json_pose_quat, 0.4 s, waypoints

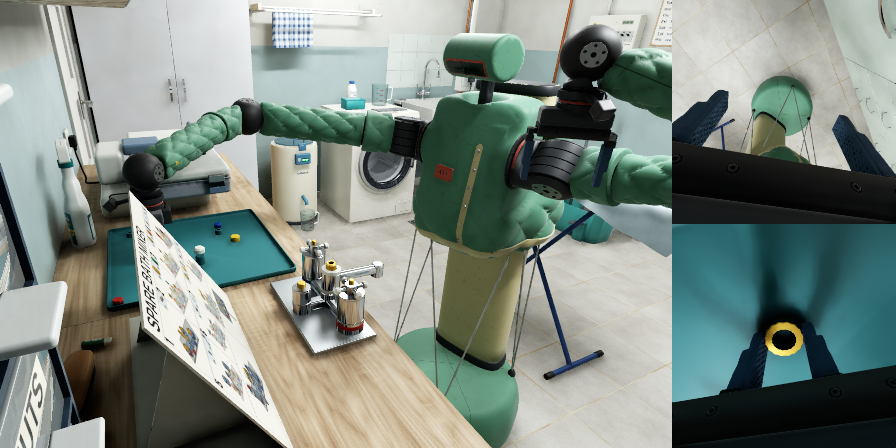R 907 -361 879, 0 0 -100, -29 -96 0, 37. L 416 361 1157, -1 0 -100, 50 -86 0, 110. Base. Camera 1227 622 1384, -63 -66 -41, -73 68 2
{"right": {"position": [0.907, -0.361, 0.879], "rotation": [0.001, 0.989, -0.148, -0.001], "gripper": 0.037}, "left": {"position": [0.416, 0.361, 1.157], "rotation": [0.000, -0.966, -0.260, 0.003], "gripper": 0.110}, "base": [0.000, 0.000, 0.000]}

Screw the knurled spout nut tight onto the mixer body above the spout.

{"right": {"position": [0.907, -0.359, 0.891], "rotation": [0.001, 0.989, -0.148, 0.000], "gripper": 0.000}, "left": {"rotation": [0.001, -0.966, -0.260, 0.003]}}
